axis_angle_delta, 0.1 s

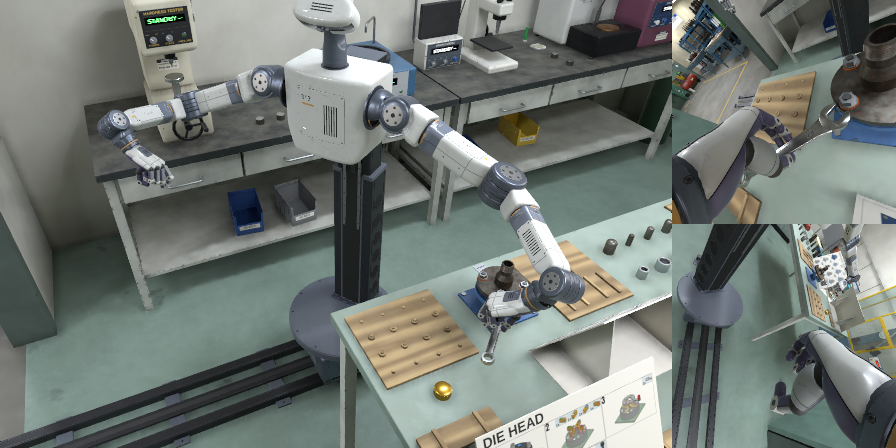R 440 -420 993, 24 9 -97, -36 93 0, 22, tips 16 21 107, 17 72 108, 7 44 74, -10 40 66, -22 39 60. L 354 655 907, 0 0 -100, -8 100 0, 15, tips 15 -33 124, 24 -63 125, 6 -62 125, -10 -43 56, -22 -42 51. Base. Camera 1307 775 1906, -67 -41 -61, -52 85 -1

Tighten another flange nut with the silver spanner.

right position: 0.0 0.0 0.0; gripper: 2.2; thumb: 0.0 0.0 0.1; index: 0.0 0.1 0.0; middle: 0.0 0.0 0.0; ring: 0.0 0.0 0.0; little: 0.0 0.0 0.0
left position: 0.0 0.0 0.1; rotation: 0.35 -0.37 0.86 0.1; gripper: 0.0; thumb: 0.2 -2.1 -0.8; index: -0.2 1.0 -0.3; middle: 0.0 0.9 -0.4; ring: 0.0 0.0 0.0; little: 0.0 0.0 0.1
base: 0.0 0.0 0.0
